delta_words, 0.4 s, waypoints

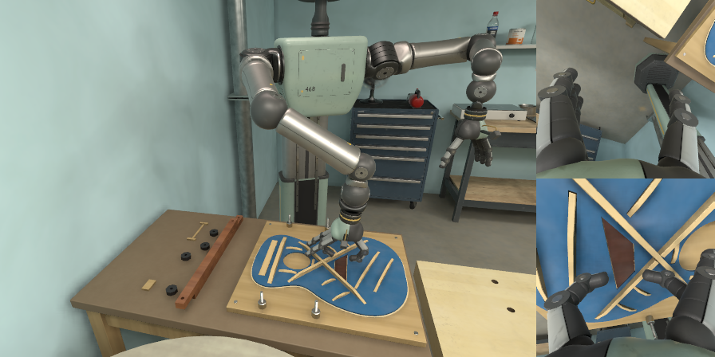R 205 621 778, -9 99 6, -96 -10 26, 45, tips 0 -32 129, 23 100 132, 0 30 131, -23 103 129. L 644 394 982, 0 100 1, -98 1 -17, 126, tips 0 76 145, 23 -74 147, 0 -74 147, -23 -74 147. Base. Camera 670, -1 41 91, 100 3 0

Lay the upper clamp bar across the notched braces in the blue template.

R right 1 up 12 away 1 tipnear 4 tipright 5t500500500i500502498m500500500r500500501 L right 0 tipaway 0 B500500500
